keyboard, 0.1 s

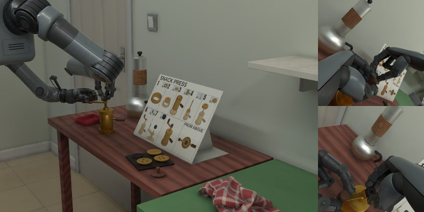R -242 450 1797, 1 100 0, 72 0 70, 13, tips 6 30 122, 25 58 123, 6 62 124, -14 43 56. L -308 454 1802, 61 4 -79, -79 0 -61, 12, tips 17 -35 123, 25 -64 125, 6 -64 125, -14 -43 56. Base. Camera 616, 0 27 96, 100 0 0

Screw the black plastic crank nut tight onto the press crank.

R> thumb 0 -2 0 L> x12
